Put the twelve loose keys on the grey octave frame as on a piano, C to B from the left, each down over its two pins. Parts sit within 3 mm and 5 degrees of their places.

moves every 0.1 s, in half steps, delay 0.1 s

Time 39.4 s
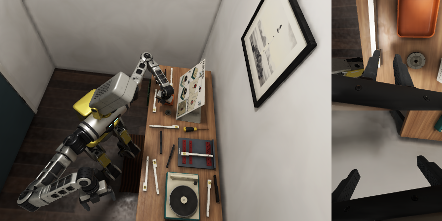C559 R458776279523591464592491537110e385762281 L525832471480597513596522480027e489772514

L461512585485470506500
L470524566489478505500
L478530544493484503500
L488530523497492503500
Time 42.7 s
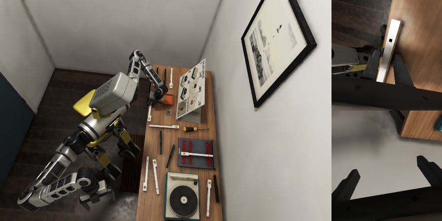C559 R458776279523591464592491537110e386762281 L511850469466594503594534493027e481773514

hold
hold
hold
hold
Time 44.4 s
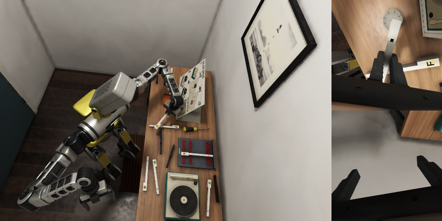C559 R458776279523591464592491537110e386762281 L547829432484598514572521434012e529772494

L571484408491544493500
L576490410491542493500e560482417
L586496417492540492500e551484421
L594502424492538492500
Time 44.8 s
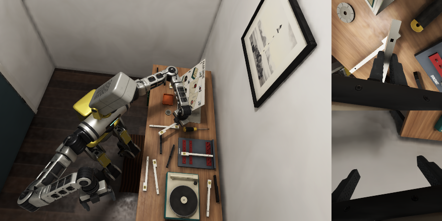C559 R458776279523591464592491537110e386762281 L563827414492599512551514415012e544769476

L600506435491536495500
L606506443491536495500
L608504448489538496500
L608502453489540496500
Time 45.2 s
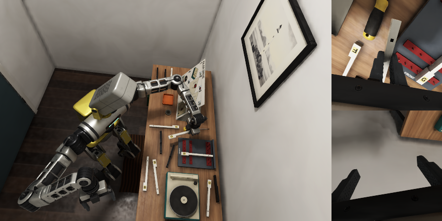C559 R458776279523591464592491537110e386762281 L588828399497600506521506402012e551769459

L602502460491538495500
L590508465491536495500
L568520475494528496500
L545532487497518497500
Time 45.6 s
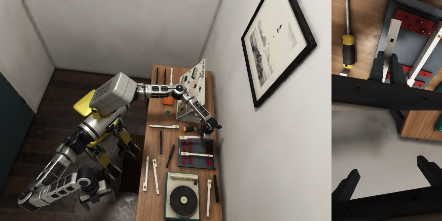C559 R458776279523591464592491537110e386762281 L604830392499600501498501400012e553771442

L523534499497508499500
L508528503
L503514501
hold
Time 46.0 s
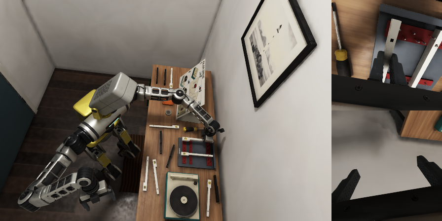C559 R458776279523591464592491537110e386762281 L607835391500600500495500400012e553774439

hold
hold
L497504503
L497508503
L499512503
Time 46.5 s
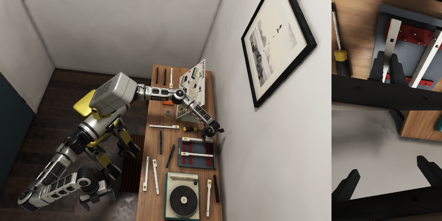C559 R458776279523591464592491537110e386762281 L607836392500600500495500400012e553775440

L499512503500502500500
L500514500
L501518502
L499522503
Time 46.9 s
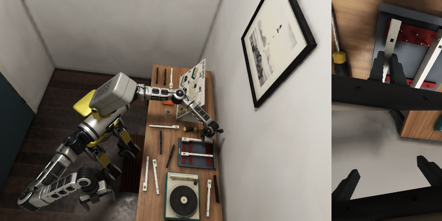C559 R458776279523591464592491537110e386762281 L607839392500600499494499400012e553776440

L499522503
L499518503
L499516503
L499510503
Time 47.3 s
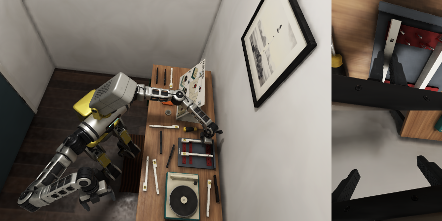C559 R458776279523591464592491537110e386762281 L607843392500600499495499400012e553778439

hold
hold
L499504503501500502510
L499504503501500502505
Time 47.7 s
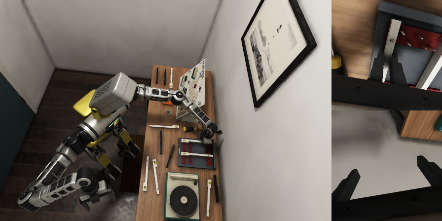C559 R458776279523591464592491537110e386762281 L607844392500600499495499400022e553778439

L500498500
L499480498
L498462501500504500500
L483454507501516497500
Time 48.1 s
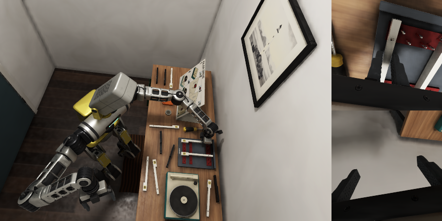C559 R458776279523591464592491537110e386762281 L606840392500600500494500400017e553776440

L466452513501532497508
L450464520498550496500e494476572
L437478525498566494500e489480579
L435488526498572494500
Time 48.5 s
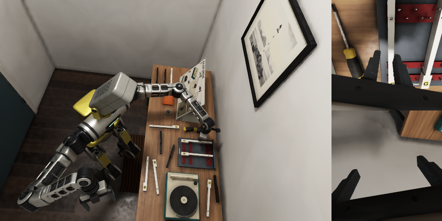C559 R458776279523591464592491537110e386762281 L596832396504600499458500409025e552771455

L438494523497574497500
L440496522497576497500
L442498521495576498500
L443500520495574498500
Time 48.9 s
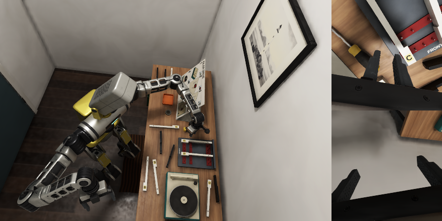C559 R458776279523591464592491537110e385762281 L582831401505600493415500447025e547771469

L445500519495574498500
L445498519494576501500
L445498519494576501500
L445500519494576501500
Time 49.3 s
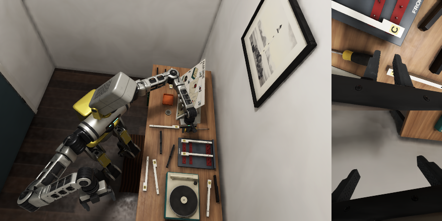C559 R458776279523591464592491537110e385762281 L570830406500599487400500502025e542772479

L445500519494574502500
L443500520494574502500
L442500521495576504500
L440500522495576504500
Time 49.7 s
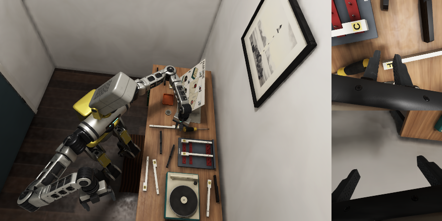C559 R458776279523591464592491537110e385762281 L556830411489598486422500562025e537773486

L439500524495574504500
L436502528496574506500
L436506528499574507500
L437510525499568507500
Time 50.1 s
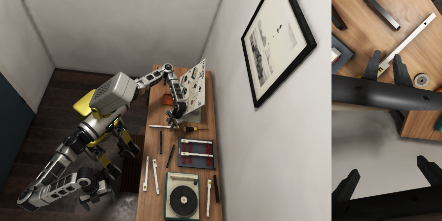C559 R458776279523591464592491537110e385762281 L543831416479597491462500592025e534773490

L443514525498560505500
L455522522500548504500
L467528514502534504500
L482528508501520502500
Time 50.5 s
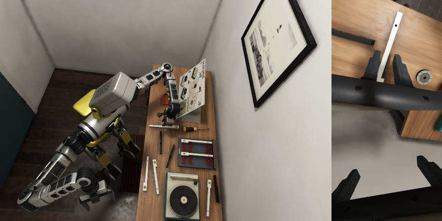C559 R458776279523591464592491537110e385762281 L532836421474597500500500600025e533774491

L494524502
L498514501
hold
hold
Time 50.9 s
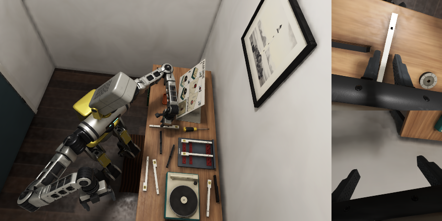C559 R458776279523591464592491537110e385762281 L532839421474597500501500600025e533774491

L500514500
Re500502500 L503530501e503498497
L501538502
L502536499
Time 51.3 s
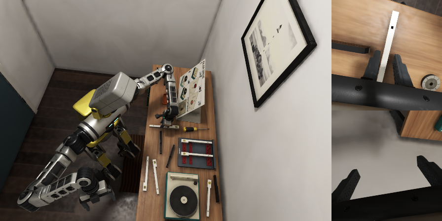C559 R458776279523591464592491537110e386762281 L532844421474597500501500600025e534774490

L500530500
L500520500
L500512500
hold
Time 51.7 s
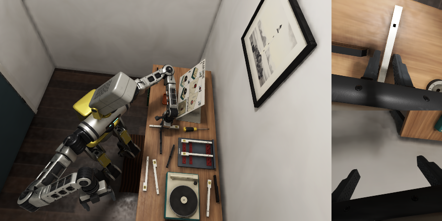C559 R458776279523591464592491537110e386762281 L532849421474597500501500600025e535775489

hold
L500500500500500500475
hold
hold
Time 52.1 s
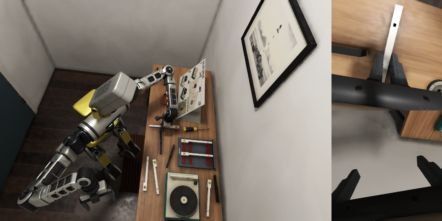C559 R458776279523591464592491537110e386762281 L532849421474597500501500600011e535776489

hold
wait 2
L500480500
L499460498500498500500
L508442492500484500500
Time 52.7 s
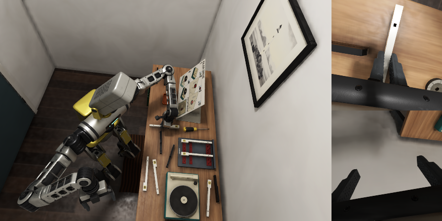C559 R458776279523591464592491537110e386762281 L532845421474597500500500600011e534775490

L520432485500468500500
L535432474500450500500
L545436463500434500500
L552442458498426501500
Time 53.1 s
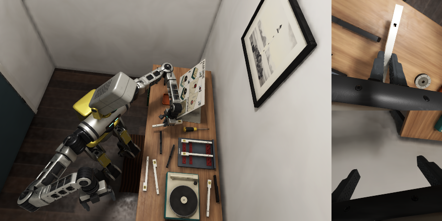C559 R458776279523591464592491537110e386762281 L539830415476597491464500593011e534773490

L554450459498426501500
L554458459500424500500
Re498500501 L556464458500424500500e517486479
L559472459500424500500
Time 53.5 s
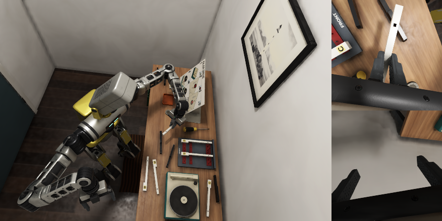C559 R458776279523591464592491537110e386762281 L551820406485597479419500558011e537771486

L559480461500422500500
L559486459500422500500
L560492458499424498500
L561496460499424498500
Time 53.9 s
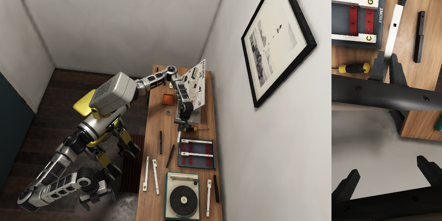C559 R458776279523591464592491537110e386762281 L565817397499597474400500503011e542769479

L559500461500422500500
L559504461500422500500e524486450
L562508462500422500500
L562508462500422500500
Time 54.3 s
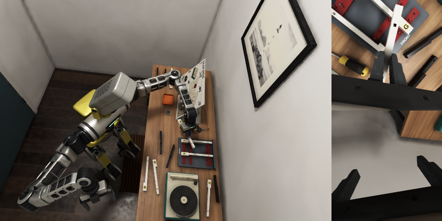C559 R458776279523591464592491537110e386762281 L579818388514597478416499446011e547767468

L562514462500424500500
L564520461500424500500
L563526459500426500500
L558534462502434499500
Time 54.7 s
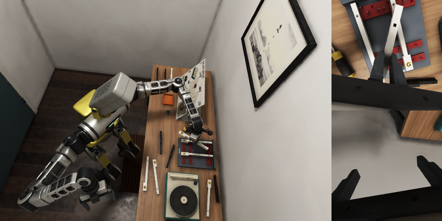C559 R458776279523591464592491537110e386762281 L593822379523597489460499408011e552768452

L550540470502442499500
L535546480499456498500
L519548489499470498500
L507540497500484500500
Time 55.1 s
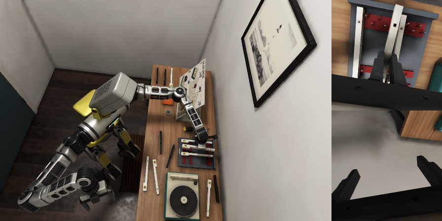C559 R458776279523591464592491537110e386762281 L601831375526597498494500400011e553771439

L501528497
L500514500
L498504501500500500500
hold
